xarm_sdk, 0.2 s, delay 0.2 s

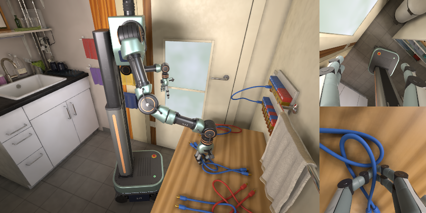R 429 -432 794, 0 3 -100, -98 -18 0, 0, tips 0 -4 143, 12 6 144, -12 5 145. L 273 255 893, 0 0 -100, 25 -97 0, 126, tips 0 75 145, 12 -74 147, -12 -74 147. Base. Camera 169 -1044 1523, 3 86 -51, 100 -5 -2
right.set_servo_cartesian([429.0, -432.4, 794.4, -179.8, 1.8, -79.6])
right.set_gripper_position(0)
right.move_thumb(0.0, -3.9, 142.7)
right.move_index(11.5, 6.3, 144.1)
right.move_middle(-11.5, 5.5, 144.7)
left.set_servo_cartesian([272.6, 255.2, 892.6, -180.0, -0.2, 14.4])
left.set_gripper_position(850)
left.move_thumb(0.0, 75.1, 145.4)
left.move_index(11.5, -74.1, 146.5)
left.move_middle(-11.5, -74.1, 146.5)
base.move(0.0, 0.0, 0.0)

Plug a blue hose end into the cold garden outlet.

right.set_servo_cartesian([428.2, -432.2, 800.2, -179.9, 1.9, -79.7])
right.set_gripper_position(8)
right.move_thumb(0.0, -8.7, 145.4)
right.move_index(11.5, 10.6, 146.1)
right.move_middle(-11.5, 8.0, 146.2)
left.set_servo_cartesian([272.8, 254.9, 892.5, -180.0, -0.2, 14.4])
base.move(0.2, 0.0, 0.0)
